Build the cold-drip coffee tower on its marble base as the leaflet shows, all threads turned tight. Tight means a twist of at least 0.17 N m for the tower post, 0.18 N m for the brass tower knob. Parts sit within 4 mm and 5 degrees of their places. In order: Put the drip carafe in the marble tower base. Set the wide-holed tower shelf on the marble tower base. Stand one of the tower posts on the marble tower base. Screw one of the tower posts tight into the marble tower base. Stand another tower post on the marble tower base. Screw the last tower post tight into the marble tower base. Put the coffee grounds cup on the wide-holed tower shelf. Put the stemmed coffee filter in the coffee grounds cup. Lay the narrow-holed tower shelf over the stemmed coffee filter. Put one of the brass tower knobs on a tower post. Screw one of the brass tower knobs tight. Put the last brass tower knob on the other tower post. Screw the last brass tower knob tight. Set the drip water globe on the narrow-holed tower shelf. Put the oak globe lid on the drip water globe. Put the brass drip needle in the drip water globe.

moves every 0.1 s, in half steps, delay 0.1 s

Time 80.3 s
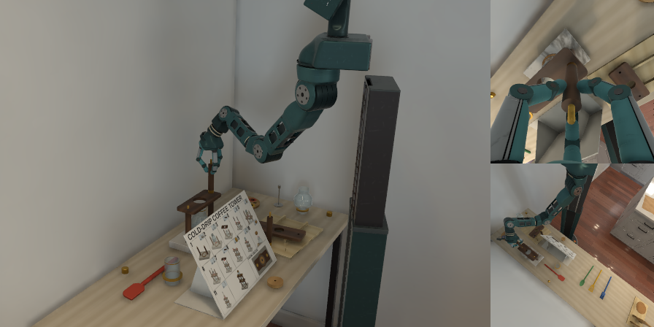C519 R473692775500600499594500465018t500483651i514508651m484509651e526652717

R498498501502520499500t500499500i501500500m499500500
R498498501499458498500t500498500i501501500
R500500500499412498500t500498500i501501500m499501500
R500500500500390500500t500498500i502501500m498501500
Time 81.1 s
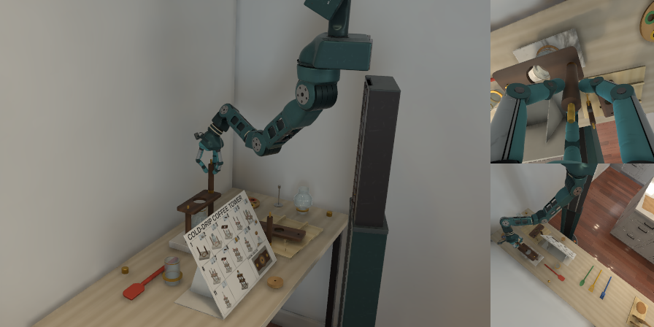C519 R473692775501600500590499543024t500479651i516509651m482510651e523640729

R500498500498482501500t500514494i482490490m518490490
R501500502500542500500t500525486i470482478m531482478
R500500500500588500500t500527484i468482475m532481475
R500498500503612501500i470482476
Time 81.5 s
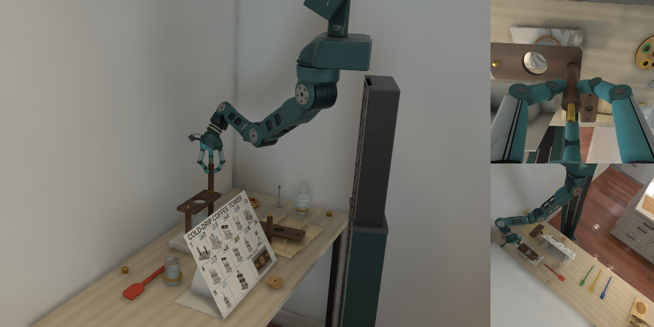C519 R473692776501600500590499544017t500482651i514508650m485508650e524643727

R500498500501616502500i470483477m531482476
R500498500500616500500t500525485m530482476
R498498501500608500500t500519490i477487485m524486484
R498498501503568501500t500507497i492495496m509495496
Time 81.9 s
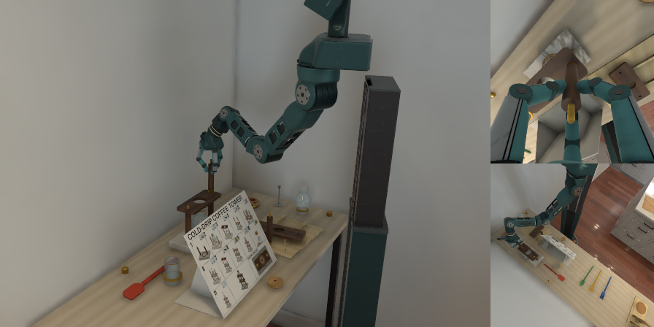C519 R473692775501600499593499464017t500482651i514508650m485508650e526652717

R498498501503518501500t500499500i501500500m500500501
R498498501500458500500t500499500m499500500
R499500503499412498500t500498499i501500499m499501499
R501502502499388498500t500498500i501500499m499501499
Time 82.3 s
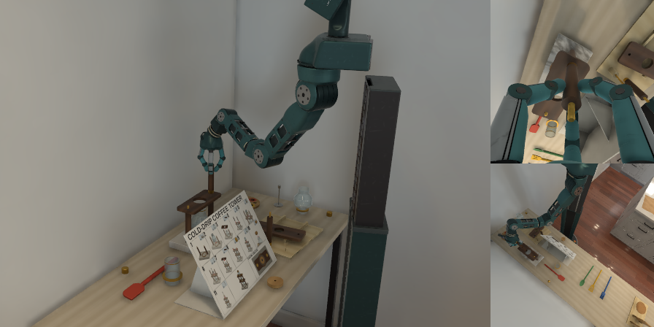C519 R473692775500600500593500464022t500480651i516509651m483510652e526651719

R500502500498384501500t500501500i499499500m502499499
R500500500498384501500i499499500
R499498498498392501500t500499501i502501502m498501501
R499498498498432501500t500502499i498499499m504498498
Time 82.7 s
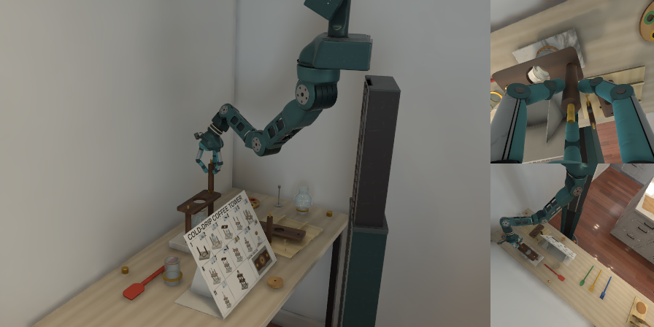C519 R473692776500600501590499543022t500480651i516509650m483510651e523640729

R500500500498482501500t500514494i483490491m518490490
R502500499500542500500t500525487i471483479m530482479
R502500499500588500500t500520490i476486484m526485483
R502498499500610500500t500517491i480488487m523487486
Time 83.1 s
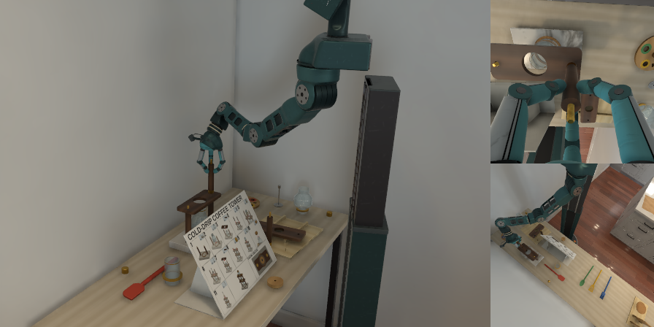C519 R473692776500600500590500543018t500482651i513508650m485509650e524643726

R501498497500614500500t500520489i477487484m526485483
R499498498502616499500t500523487i474485480m529483479
R499498498500608500500t500525484i471483476m532482475
R498498501501570502500
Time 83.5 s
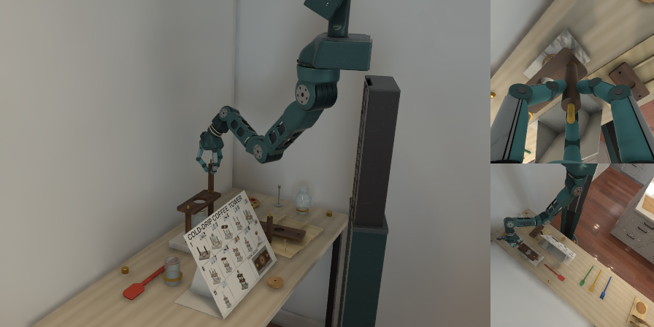C519 R473692775501600500593499464018t500482651i513508650m485509650e526652717

Rt500525485i471483477
hold
hold
Rt500513494i484491491m518490490
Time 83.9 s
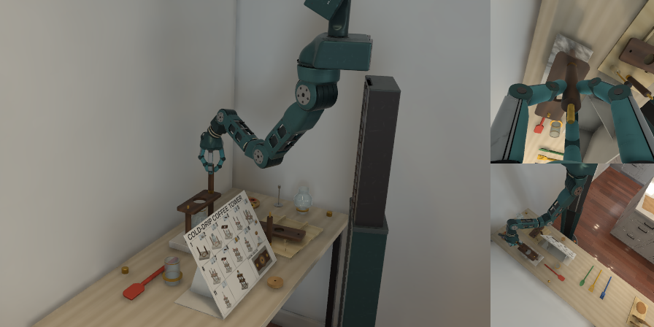C519 R473692775500600500584500445017t500483650i513508650m485509650e526653716

R498498501500490500500t500499500i499500500m501500500
R498498501500452500500i501500500m499500500
R498500501499412498500t500499500i501501500m499501500
R498500501500390500500t500499499i501501499m499501499
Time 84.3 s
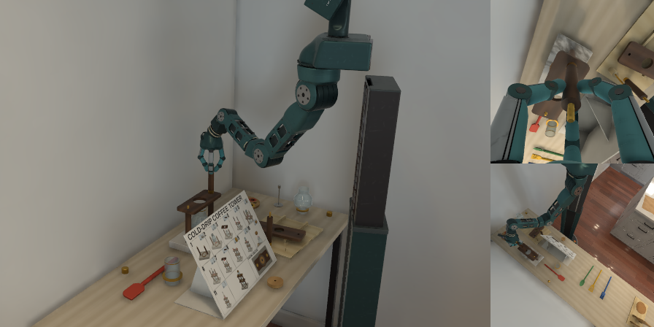C519 R473692775500600500593500464022t500480651i515509651m483510651e526651719

R500500500500384500500t500501499i498499499m501499499
R500500500500384500500
R500500500498392501500t500496502i501501502m499500502
R499498498498430501500i503502502m497502502
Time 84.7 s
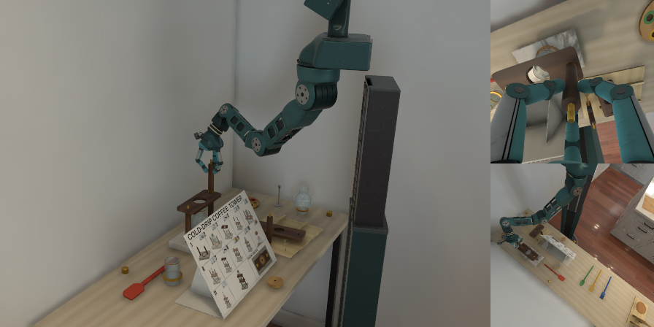C519 R473692776501600501590499543022t500480650i515509650m483510651e523640729

R500498500499482503500t500508497i489494494m511494494
R500500500500542500500t500522489i474485483m526485483
R502500499500588500500t500528484i467481474m533481474
R502498499500612500500t500522488i472484479m529483479
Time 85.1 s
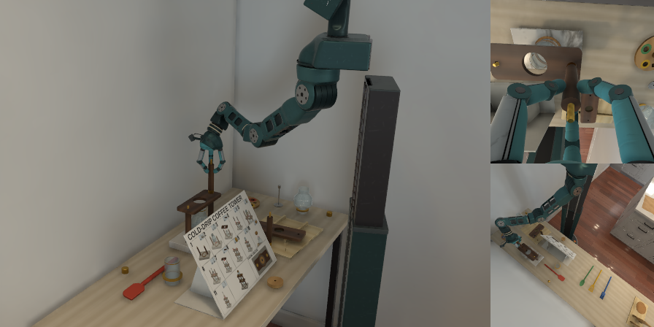C519 R473692776501600500590500544018t500482650i513508650m484509650e524643727

R501498497500616500500t500517491i477487484m524486484
R499498498502616499500t500520489i474485481m527485481
R499498498502606499500t500516492i479488486m522487486
R497498499503568501500t500506497i492495496m508495496
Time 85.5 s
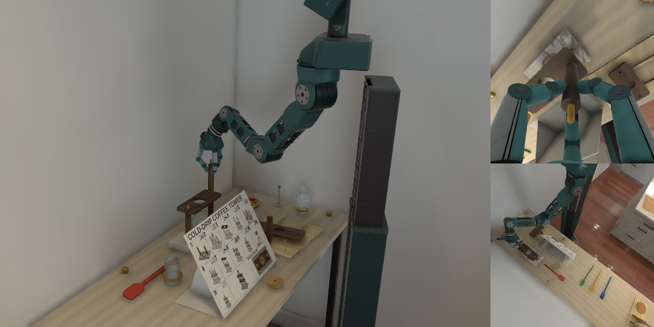C519 R473692775501600499593499465018t500482650i513508650m485509650e526652717

R498498501503520501500t500499500i501500500m499500500
R498498501500458500500t500499500
R498500501499412498500t500498500i501500500m499501500
R500500500500390500500
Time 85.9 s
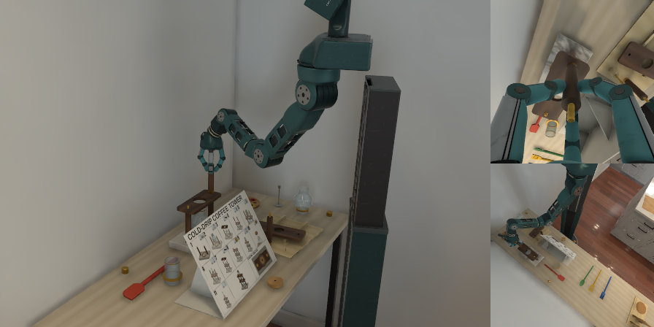C519 R473692775500600500594500465022t500480650i516509651m483510651e526651719

R500500500500386500500t500497502i504503502m497502502
R501500502500384500500t500497502i502501501m498501501
R498498501500392500500t500504499i493496497m507496497
R498498501499432503500t500516493i479488488m521488489
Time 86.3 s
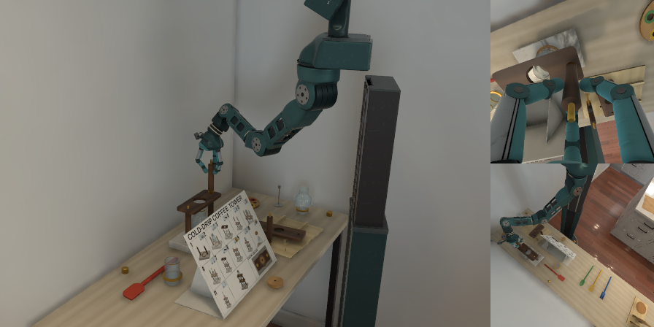C519 R473692775501600500590499543027t500477652i518510652m481511652e523640729

R500498500498482501500t500501501i500500501m500500501
R500500500500542500500t500503499i495497498m505497498
R500500500502588499500t500514493i482489489m518489489
R501502497500610500500t500526484i470483476m531482476
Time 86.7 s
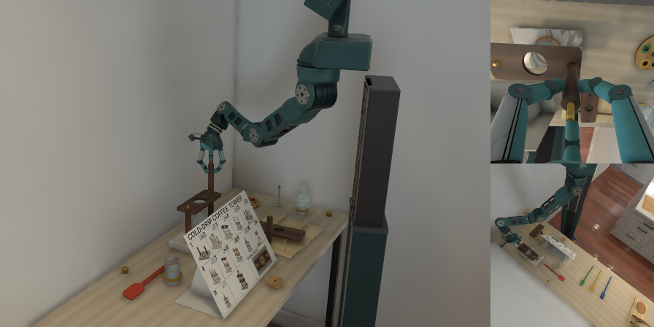C519 R473692776500600500590500543020t500480652i514508651m484509651e524643726

R499500498500616500500i470483476m531482476
R499498498500616500500
R497498499503608501500t500519490i477487484m525486483
R497498499503568501500t500507498i492495496m509495496
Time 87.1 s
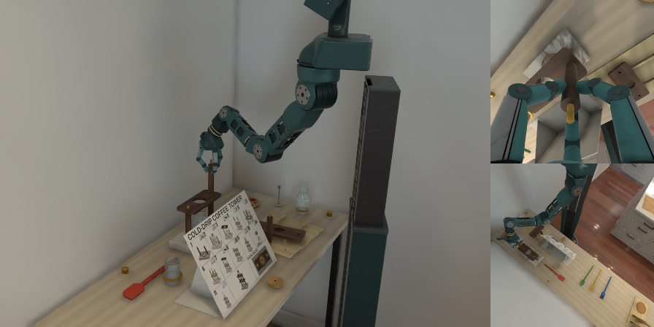C519 R473692776501600499594499465017t500482650i513507650m485509650e526652717

R496498500503520501500t500499500i501500500m500500501
R496498501500458500500t500499500m499500500
R498500501499412498500t500498499i501500499m499501499
R499500503500390500500t500498499i501500499m498501499
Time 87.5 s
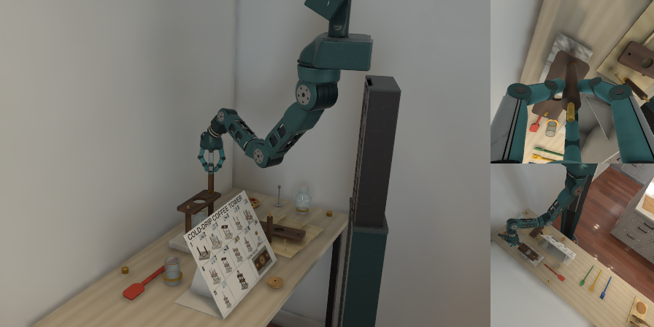C519 R473692775500600499594500465022t500480651i515509651m483510651e526651719

R498500501501386502500t500501499i498499499m501499499
R500500500501384502500t500498502i503502502m498501502
R500498500500392500500t500502500i496498499m504498499
R500498500500430500500t500511495i484491491m516491491
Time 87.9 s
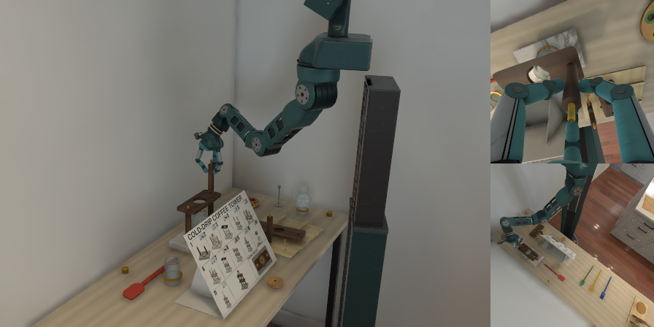C519 R473692775500600500590500543025t500478651i517510651m482510651e523640729

R498498501500482500500t500524487i471483479m529483479
R500500500500542500500t500523488i470483478m529483479
R500500500500588500500t500516492i478487485m522487486
R500498500500612500500t500517491i477487484m523487485
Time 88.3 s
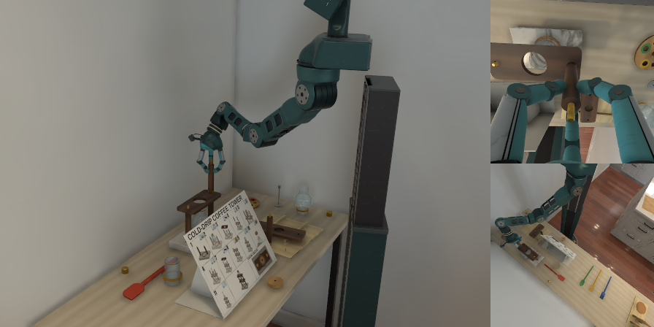C519 R473692776501600500590499544017t500482650i514508650m485508650e524643726

R500500500500616500500t500519490i475485482m525485483
R498500501500616500500t500522488i472484479m528484480
R498498501503608501500t500524486i469482476m531482476
R498498501503570501500
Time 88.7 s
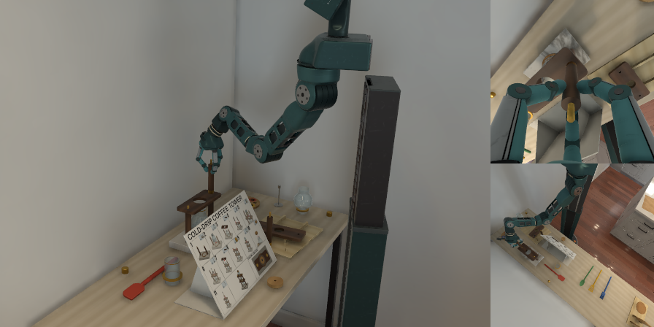C519 R473692775500600499593499464017t500482650i514508650m485509650e526652717

hold
hold
hold
Rt500512494i483490490m517490490
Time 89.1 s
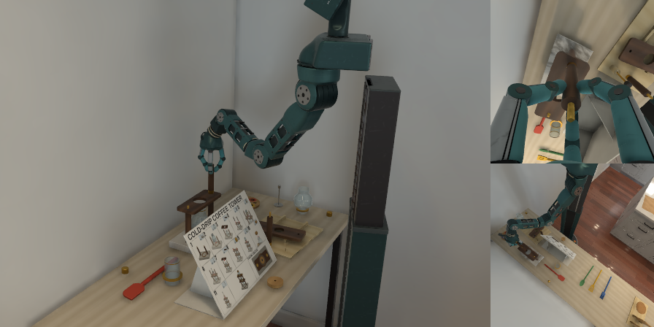C519 R473692775500600500584500445017t500482650i514508650m485508650e526653715

R499498503500490500500t500501500i499500500m501500500
R498500501500452500500t500499500i501500500m499500500
R498500501499412498500t500499500i501501500m499500500
R499502503499388498500t500498499m499500499
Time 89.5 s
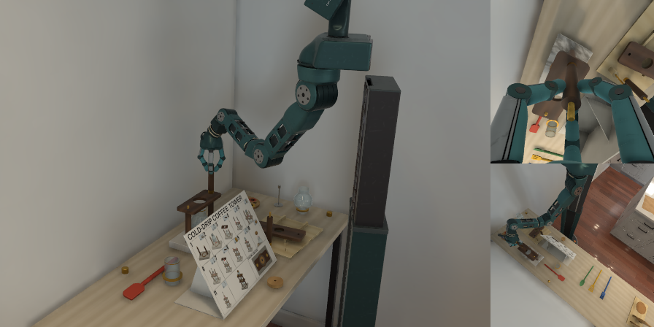C519 R473692775500600501593500464022t500480651i516509651m483510651e526651718

R501500502498384501500t500502499i498499499m502499499
R500500500498384501500i497499499m503498499
R499498498498392501500t500497503i502501502m497502502
R499498498498430501500t500499501i498499500m502499500
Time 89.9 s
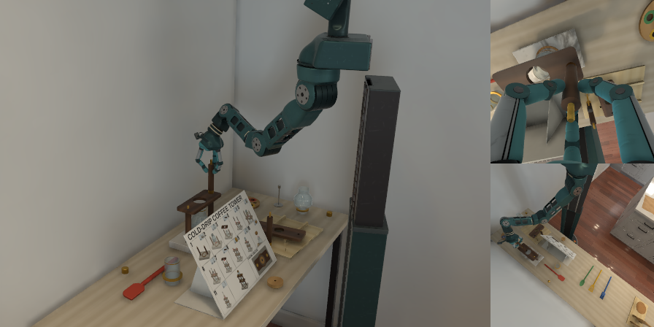C519 R473692776501600501590499543022t500480650i515509651m483510651e523640729

R500498500498480501500t500510496i485491492m515492493
R503500501500542500500t500523488i471483480m529483481
R502500499500588500500t500524487i470482477m530483478
R501500497500610500500t500517492i478487485m523487485
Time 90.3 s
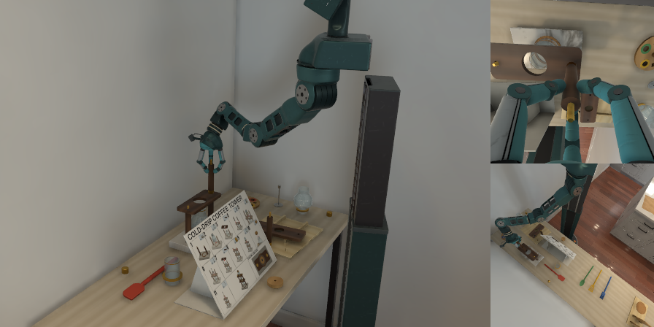C519 R473692776500600500590500543018t500481650i513508651m485509651e524643726

R499498498500616500500t500519490i475486482m526485482
R499498498500616500500t500522487i472484478m529483478
R497498499503608501500t500518490i477487484m524486484
R497498499503568501500t500506498i492495496m509495496
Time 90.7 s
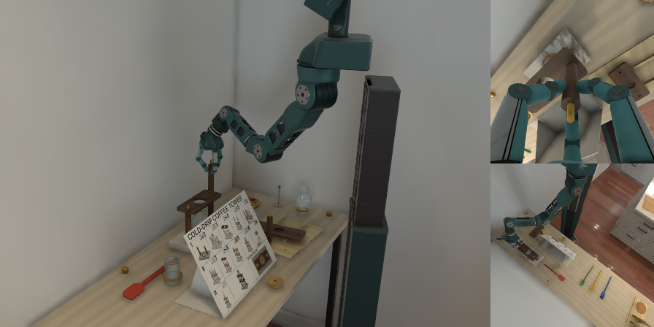C519 R473692776500600499594499465017t500482650i513507650m485509651e526652717

R497498499502518499500t500499500i501500500m499500500
R498500501500458500500t500498500
R498500501500414500500t500498500i501501500m499501500
R499500503500390500500t500498500i501500499m498501500
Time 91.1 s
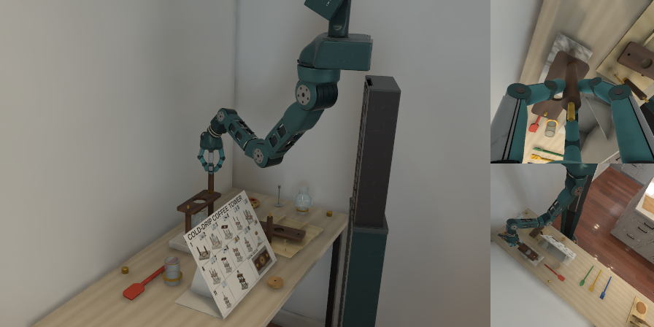C519 R473692775500600500594500465022t500480651i516509651m483510651e526651719

R500500500500384500500t500501500i498499499m501499500
R500500500500384500500t500503499
R498500501500394500500t500499501i500500501m500500501
R498498501498432501500t500501500i496498499m504498499
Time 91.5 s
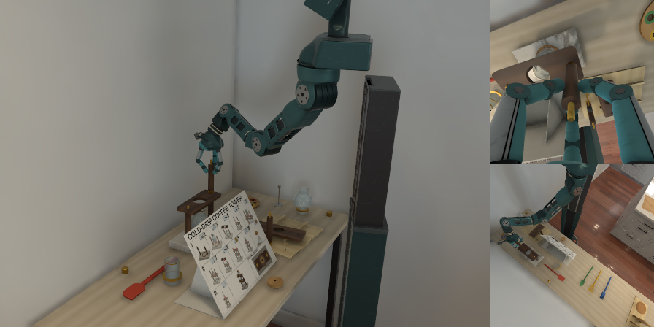C519 R473692775501600501590499543022t500480651i516509651m483510651e523640729

R500498500498482501500t500513494i482490489m518489489
R502500499500542500500t500524487i471483478m530483478
R502500499502588499500t500523487i471483477m530483477
R502498499502610499500t500516492i478487485m523487485
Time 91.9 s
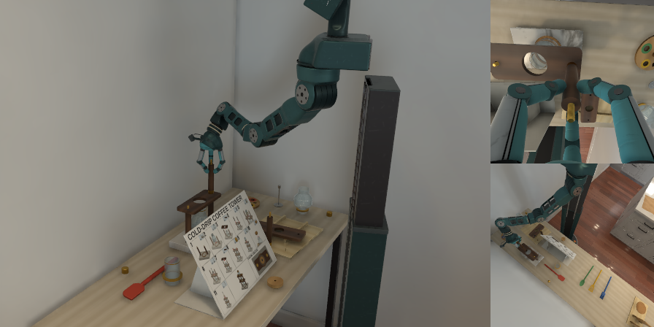C519 R473692776501600500590500543018t500482650i514508650m485509651e524643726

R502498499500614500500t500518490i475486482m526485482
R500498500501616502500t500521488i472484479m529483479
R500498500503608501500t500517491i477487484m524486484
R497496499503568501500t500506498i492495496m509495496
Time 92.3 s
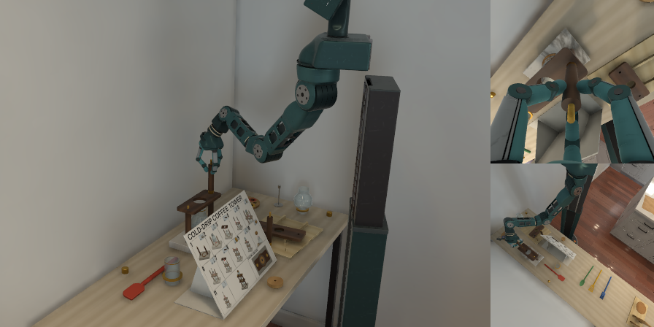C519 R473692775500600499593499464018t500482650i513508650m485509651e526652717

R498496501500518500500t500499500i501500500m499500500
R498498501500458500500t500499500i501501500
R500500500500412500500t500498500i501501500m499501500
R500500500500388500500m499500499
